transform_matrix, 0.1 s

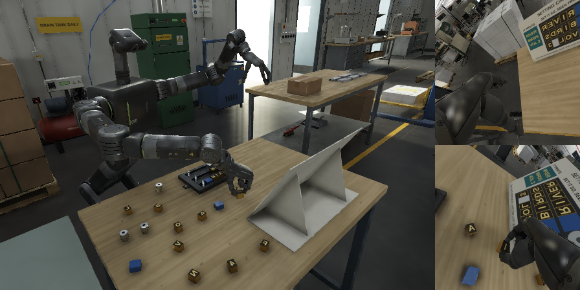R 678 -155 73, 0 0 -100, 69 72 0, 11, tips 15 27 124, 15 63 126, 6 44 65, -10 41 58, -22 41 52. L 540 339 356, 0 0 -100, -100 1 0, 96, tips 15 12 123, 21 -106 124, 4 -106 125, -13 -107 122, -28 -104 102. Base. Camera 980 -852 612, -44 79 -42, 88 47 -4
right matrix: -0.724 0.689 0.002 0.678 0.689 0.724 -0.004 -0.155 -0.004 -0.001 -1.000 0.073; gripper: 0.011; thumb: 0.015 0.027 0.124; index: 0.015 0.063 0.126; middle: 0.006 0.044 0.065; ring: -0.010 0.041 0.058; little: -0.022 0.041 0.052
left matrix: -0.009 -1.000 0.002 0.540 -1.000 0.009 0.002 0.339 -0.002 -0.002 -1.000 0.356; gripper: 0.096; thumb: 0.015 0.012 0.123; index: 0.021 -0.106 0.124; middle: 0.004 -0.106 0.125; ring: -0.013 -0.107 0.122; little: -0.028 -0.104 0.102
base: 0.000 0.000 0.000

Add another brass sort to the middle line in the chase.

right matrix: -0.894 0.447 -0.003 0.645 0.447 0.894 0.003 -0.134 0.004 0.001 -1.000 0.085; gripper: 0.000; thumb: 0.016 0.042 0.121; index: 0.017 0.048 0.121; middle: 0.006 0.044 0.064; ring: -0.010 0.041 0.057; little: -0.022 0.042 0.051
